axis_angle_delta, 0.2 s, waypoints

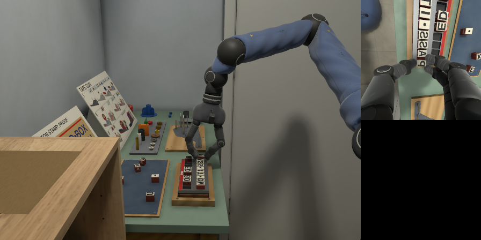R 442 -620 71, 19 2 -98, 91 -38 17, 18, tips 0 -21 176, 15 19 177, -15 20 178. Base. Camera 875 383 523, -32 -90 -29, -94 34 -1

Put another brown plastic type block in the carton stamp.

position: 0.0 0.0 -0.1; rotation: -0.32 0.95 -0.07 0.1; gripper: 2.1; thumb: 0.0 -0.1 0.0; index: 0.0 0.1 0.0; middle: 0.0 0.1 0.0
base: 0.0 0.0 0.0
